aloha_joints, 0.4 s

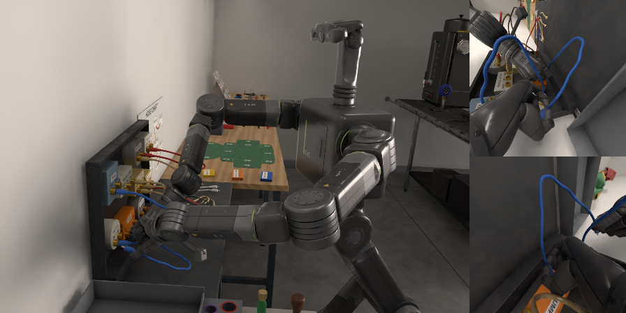R joints 93 14 -122 86 42 -42 8, 581 -33 899, 63 -41 -66, 24 91 -34, 0, tips 18 36 107, 19 55 108, 7 45 62, -10 43 56, -22 41 51. L joints 77 43 -93 81 123 -29 -110, 599 132 946, 69 -18 -70, 26 97 0, 0, tips 17 -37 106, 19 -55 108, 7 -45 63, -10 -43 56, -22 -42 51. Torso joints 348. Base. Camera 586 1119 1513, -23 -93 -29, -97 22 4
[1.341, 0.753, -1.615, 1.409, 2.139, -0.506, -1.915, 0.00, 0.017, -0.037, 0.106, 0.019, -0.055, 0.108, 0.007, -0.045, 0.063, -0.010, -0.043, 0.056, -0.022, -0.042, 0.051, 1.619, 0.239, -2.136, 1.497, 0.731, -0.729, 0.136, 0.00, 0.018, 0.036, 0.107, 0.019, 0.055, 0.108, 0.007, 0.045, 0.062, -0.010, 0.043, 0.056, -0.022, 0.041, 0.051, 0.348, 0.000, 0.000, 0.000]

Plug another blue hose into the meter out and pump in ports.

[1.340, 0.751, -1.615, 1.406, 2.140, -0.508, -1.916, 0.01, 0.018, -0.044, 0.103, 0.020, -0.047, 0.104, 0.007, -0.045, 0.063, -0.010, -0.043, 0.055, -0.021, -0.041, 0.052, 1.628, 0.247, -2.136, 1.498, 0.741, -0.724, 0.125, 0.00, 0.019, 0.052, 0.098, 0.022, 0.042, 0.100, 0.007, 0.045, 0.062, -0.010, 0.043, 0.056, -0.021, 0.041, 0.052, 0.348, 0.000, 0.000, 0.000]
